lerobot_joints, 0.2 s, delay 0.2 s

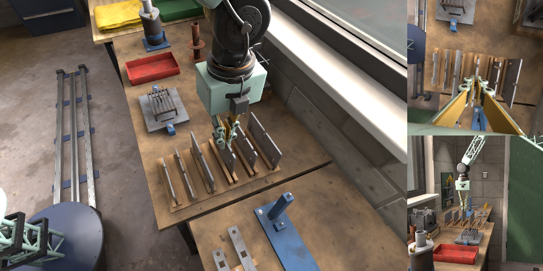R joints 10 51 96 0 33 -99, 844 -139 940, 0 0 -100, 100 -1 0, 4. Torso joints 244. Camera 679 -438 1429, 19 55 -81, 93 -37 -3
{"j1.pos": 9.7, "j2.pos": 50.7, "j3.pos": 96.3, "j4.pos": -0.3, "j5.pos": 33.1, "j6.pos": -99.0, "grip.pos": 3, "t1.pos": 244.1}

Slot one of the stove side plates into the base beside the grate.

{"j1.pos": 9.4, "j2.pos": 45.4, "j3.pos": 95.9, "j4.pos": -0.2, "j5.pos": 38.8, "j6.pos": -98.2, "grip.pos": 0, "t1.pos": 244.3}
